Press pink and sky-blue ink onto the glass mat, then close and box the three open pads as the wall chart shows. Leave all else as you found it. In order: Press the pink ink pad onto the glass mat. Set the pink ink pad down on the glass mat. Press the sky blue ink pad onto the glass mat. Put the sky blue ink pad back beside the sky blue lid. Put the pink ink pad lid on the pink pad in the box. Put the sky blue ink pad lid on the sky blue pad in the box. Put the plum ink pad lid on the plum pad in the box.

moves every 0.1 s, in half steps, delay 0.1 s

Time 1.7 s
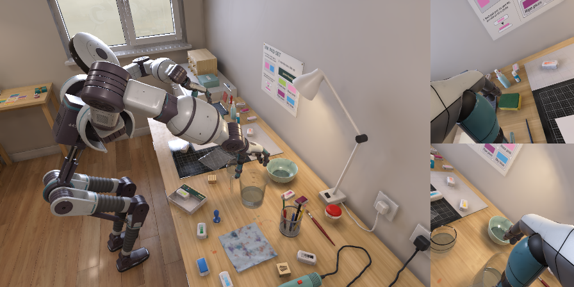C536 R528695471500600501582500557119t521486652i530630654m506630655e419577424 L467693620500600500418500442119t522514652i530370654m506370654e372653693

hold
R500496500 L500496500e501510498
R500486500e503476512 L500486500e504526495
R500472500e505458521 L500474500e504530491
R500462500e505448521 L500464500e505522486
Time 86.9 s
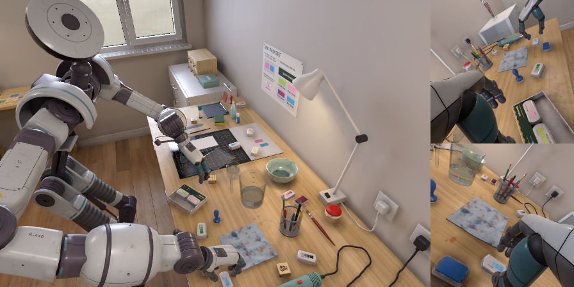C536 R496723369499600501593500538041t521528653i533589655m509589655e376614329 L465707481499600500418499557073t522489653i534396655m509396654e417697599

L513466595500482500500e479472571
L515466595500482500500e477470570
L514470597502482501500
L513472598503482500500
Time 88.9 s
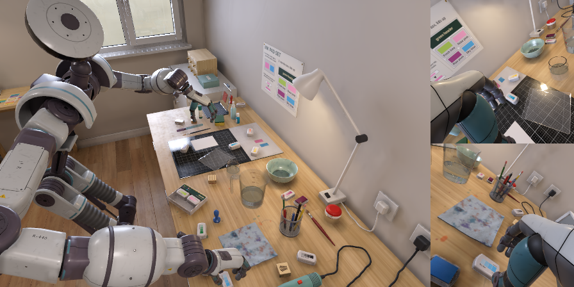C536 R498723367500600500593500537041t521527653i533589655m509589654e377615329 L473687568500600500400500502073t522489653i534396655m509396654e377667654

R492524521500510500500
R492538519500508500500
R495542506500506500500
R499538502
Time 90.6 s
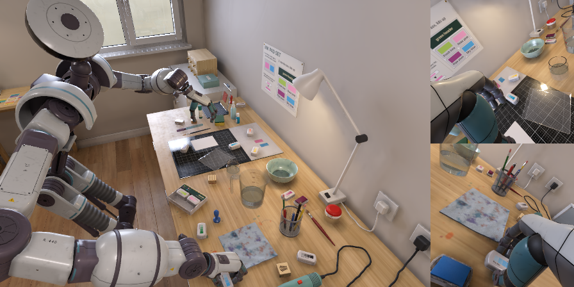C536 R497733370500600500595500531032t521531653i534583655m509583654e379619330 L473687568500600500400500502073t522489653i534396655m509396654e377667654

Rt501507499i500499499m500498499
Rt501510498i499499499m500496499
Rt501508498i499498499
Ri499496499m500496499
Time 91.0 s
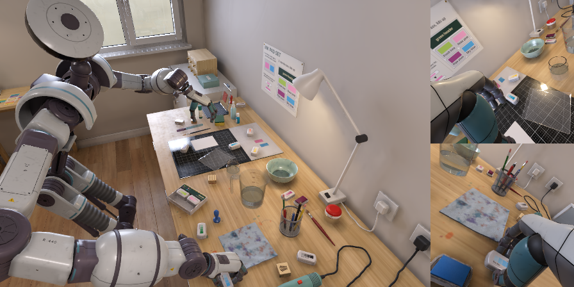C536 R497733370500600500595500531031t522532653i534583654m509583654e379619330 L473687568500600500400500502073t522489653i534396655m509396654e377667654

Ri500495499
Rt500507499
hold
R500496500
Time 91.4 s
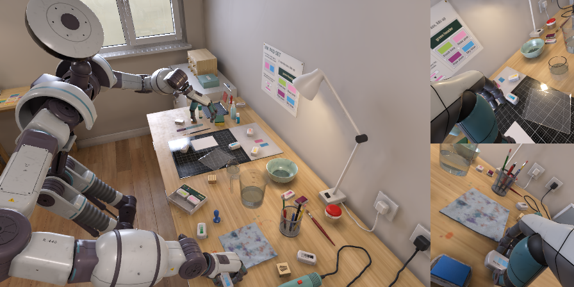C536 R497733370500600500595500531030t522532653i534583654m509583654e379619330 L473687568500600500400500502073t522489653i534396655m509396654e377667654

R499476502
R494458505500498500500
R469458527500494500500
R446472547500488500500
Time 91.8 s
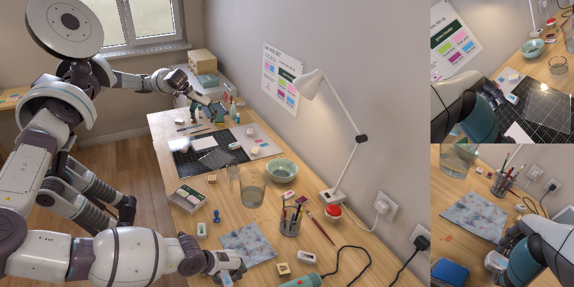C536 R496728370500600500595500531030t521532653i534583654m509583654e378617329 L473687568500600500400500502073t522489653i534396655m509396654e377667654

R447484546500488500500
R462492532500492500500
R481500516502496501500
R494502505
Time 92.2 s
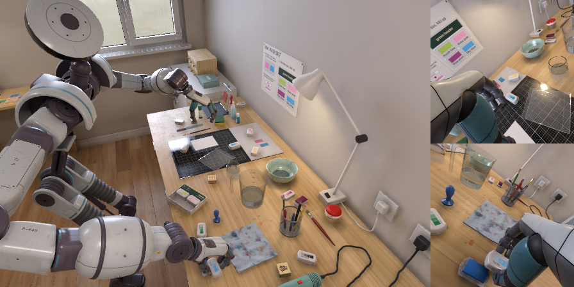C536 R486724379501600499592500538030t521532653i534583654m509583654e372610329 L473687568500600500400500502073t522489653i534396655m509396654e377667654

hold
hold
R483502513
R465508524500502500500e482492497
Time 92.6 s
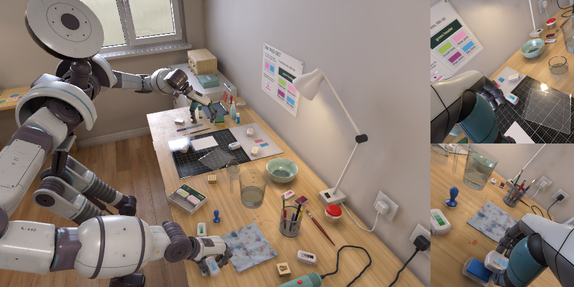C536 R485724379500600500592500539030t521532653i534583654m509583654e372610329 L473687568500600500400500502073t522489653i534396655m509396654e377667654

R462512525
R473514520500502500500
R486516509
R496516502
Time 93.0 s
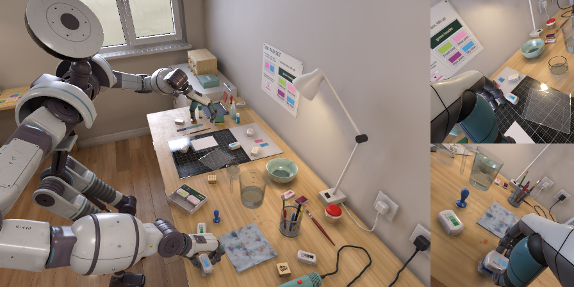C536 R478726384500600500593500538030t521532653i534582654m509583654e370609328 L473687568500600500400500502073t522489653i534396655m509396654e377667654

R500514500
R500512500
hold
hold
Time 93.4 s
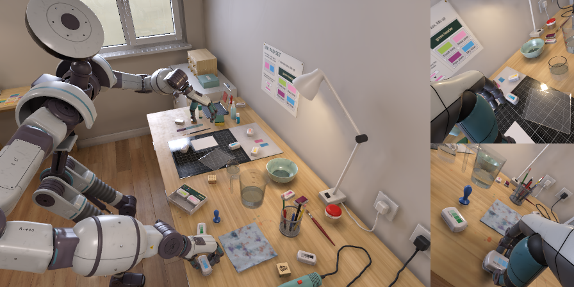C536 R478729384500600500593500537030t521532653i534582654m509583654e371610328 L473687568500600500400500502073t522489653i534396655m509396654e377667654

hold
R500506500t502512497i499495499m499494498
R500512500t502516496i499493499m499493498
R500514500
R500514500t501516496i499492498m500492498
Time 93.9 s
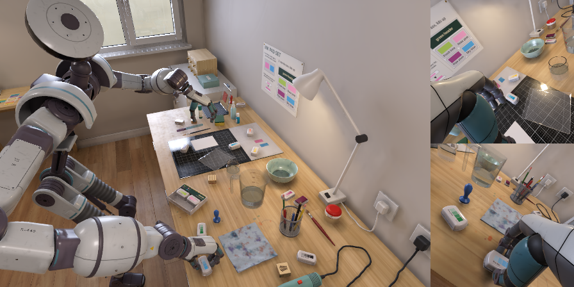C536 R478731384500600500593500537029t522533653i534583654m509582654e371611328 L473687568500600500400500502073t522489653i534396655m509396654e377667654

R500518500
R500520500
hold
R498518499
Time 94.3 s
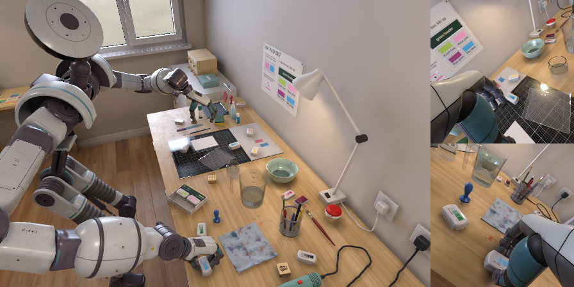C536 R478731384500600500593500537029t521532653i533581654m509581654e372611329 L473687568500600500400500502073t522489653i534396655m509396654e377667654

hold
hold
R498496499t501514497i499494499m500495499
R498474499t501513498i500495499
R502456501t501511498i500495499m499495499
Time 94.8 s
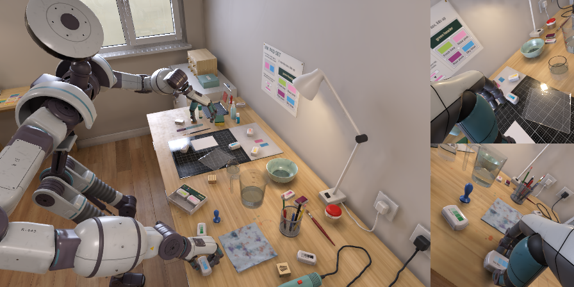C536 R478730384500600500593500537029t521532653i533582654m509582654e371611329 L473687568500600500400500502073t522489653i534396655m509396654e377668654

R497446510t501510498m499495498
R486452537500492500500i499496499
R478460565500486500500t501509498m500496498
R472474583500482500500
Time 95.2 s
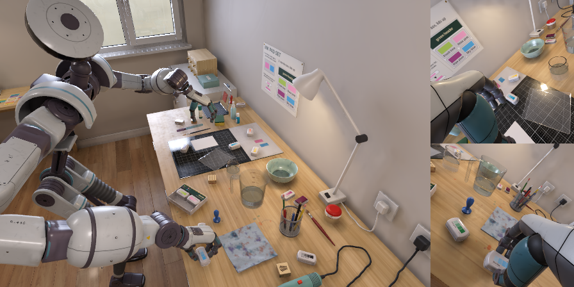C536 R476720390500600500591500541030t522532653i534582654m509582654e368606328 L473687568500600500400500502073t522489653i534396655m509396654e377667654

R473480589500480500500m500496499
R471490592502480501500
R469496594502480501500
R468498595502480501500t500508498
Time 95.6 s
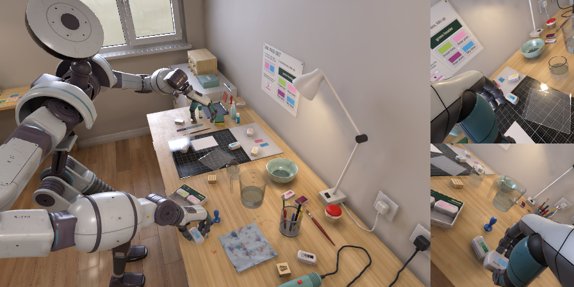C536 R469716409500600500585500553030t522532653i533582654m509582654e369607328 L473687568500600500400500502073t522489653i534396655m509396654e377667654

R469500594502480501500
R468502593502480501500
R468504593500480500500
R471508592500480500500
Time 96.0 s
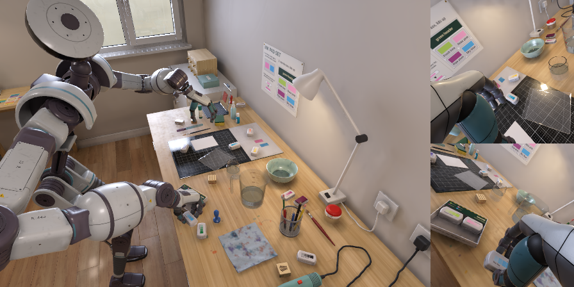C536 R462716429500600500576500565030t521532653i533582654m509582654e376614329 L473687568500600500400500502073t522489653i534396655m509396654e377668654

R471512588502480501500
R478510568502484501500
R484506546500490500500
R491502523
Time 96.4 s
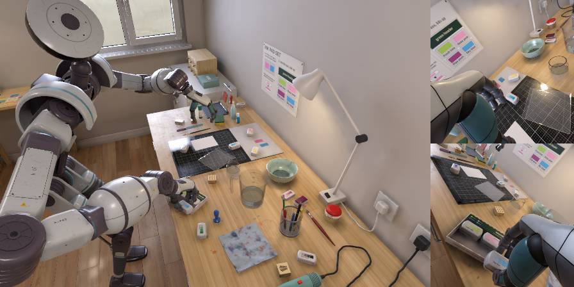C536 R456718446500600500567500575030t521532653i533582654m509582654e384625331 L473687568500600500400500502073t522489653i534396655m509396654e377668654

R497500508502498501500
R500500500
hold
hold
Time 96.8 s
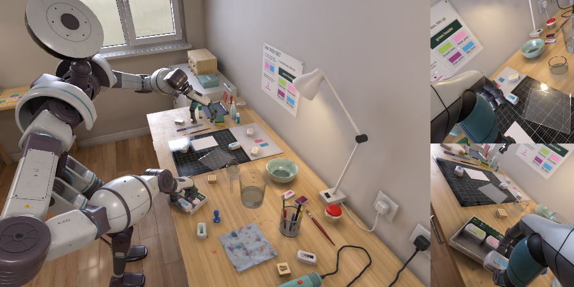C536 R455719447500600500565500576030t521532653i533582654m509582654e386627332 L473687568500600500400500502073t522489653i534396655m509396654e377667654

hold
R505506524e524516508
R510514544498498499500
R512518541
R507522527500498500500
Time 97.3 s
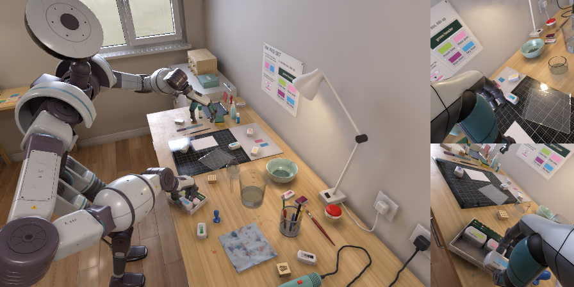C536 R456720452500600500565500576030t521532653i533582654m509582654e390631334 L473687568500600500400500502073t522489653i534396655m509396654e377668654

R502520514
R499518504
R498516499
R500516500
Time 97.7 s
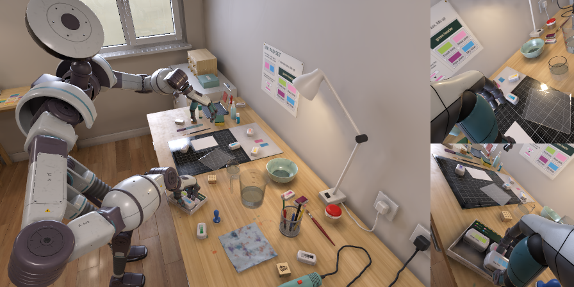C536 R457724456500600500564500577030t521532653i533582654m509582654e394636336 L473687568500600500400500502073t522489653i534396655m509396654e377668654

R500510500
hold
hold
hold
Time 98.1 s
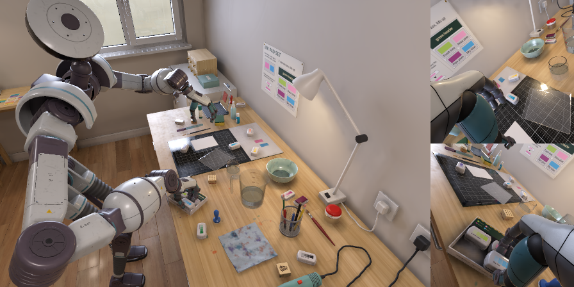C536 R457726456500600500564500577030t521532653i533582654m509582654e394637336 L473687568500600500400500502073t522489653i534396655m509396654e377668654

R500500500t500504499i500498499m500498499
Rt500501500i500499500m500499500
Rt500499500i500501500m500501500
Ri500501500
Rt500499500i500502500m500501500
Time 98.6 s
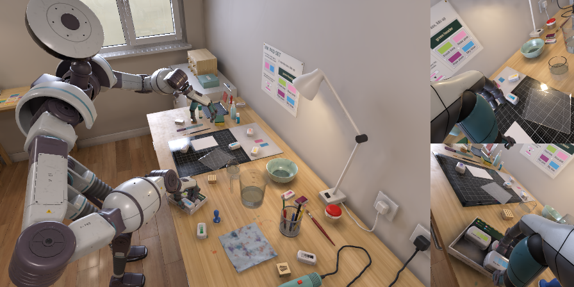C536 R457727456500600500564500577032t521530653i534583655m509583654e394637336 L473687568500600500400500502073t522489653i534396655m509396654e377668654

Rt500499500m500502500
Rt500497500i500503500m500504500
Rt500498500i500504500m500504500
Rm500503500
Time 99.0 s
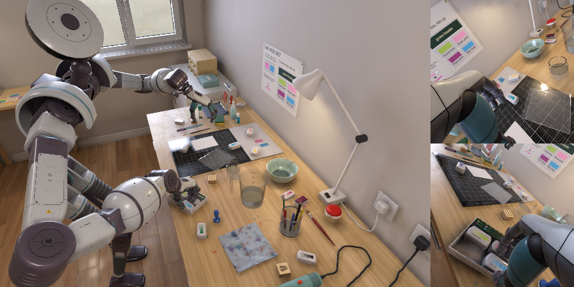C536 R457726456500600500564500577036t521529653i534585654m509585654e394637336 L473687568500600500400500502073t522489653i534396655m509396654e377668654

hold
hold
R500498500
hold
hold
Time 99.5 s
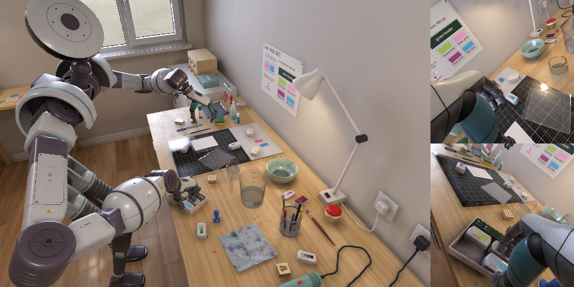C536 R457726456500600500564500577040t521528653i534588654m509588654e394637336 L473687568500600500400500502073t522489653i534396655m509396654e377668654

hold
R500476500t500497500i500503500m500503500
R507452500t500493500i500507500m500507500
R533438502500502500500t500490500i500510500m500510500
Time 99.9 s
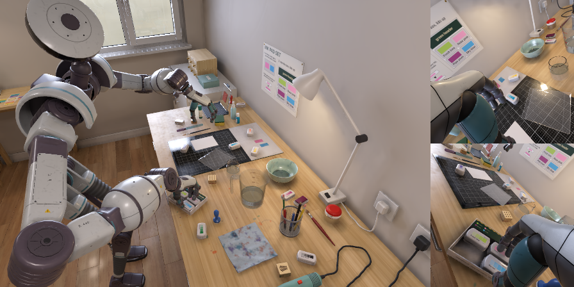C536 R457723456500600500564500577043t521526653i534590655m509590655e394636336 L473687568500600500400500502073t522489653i534396655m509396654e377668654

R561434504500506500500t500489500i500511500m500511500
R577436506500508500500t500490500i500510500m500510500
R585438505500508500500e546502518
R587436506500506500500
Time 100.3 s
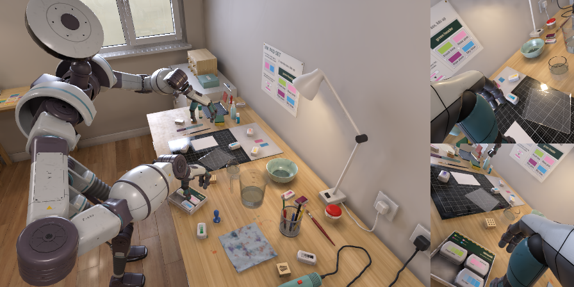C536 R470709457500600500568500574069t521514653i534603655m509603655e398635337 L473687568500600500400500502073t522489653i534396655m509396654e377668654

R585434505498506499500
R584434506498508499500
R585434505500508500500
R588440504500508500500
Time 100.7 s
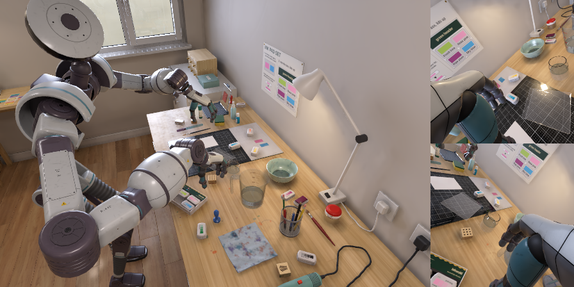C536 R489694459500600500571500570072t521512653i534605655m509604655e408636342 L473687568500600500400500502073t522489653i534396655m509396654e378668654

R594448506500508497500e558502532
R599466507500508497500e562504537
R604480506498510499500e561510539
R607494506500510500500e562516544
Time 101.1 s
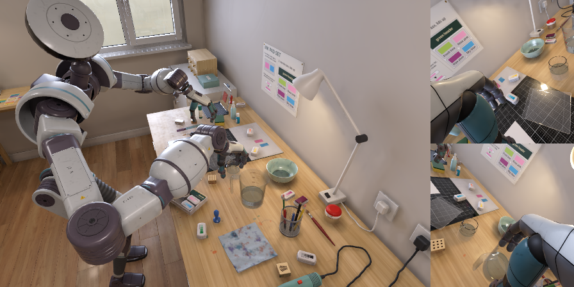C536 R509685461500600500575500566072t521512653i534605655m509605655e421637349 L473687568500600500400500502073t522489653i534396655m509396654e378668654

R609498507500508497500e559516548
R607502506500508497500e559516552
R607500506500508497500e559512555
R609502507500508497500e558508556
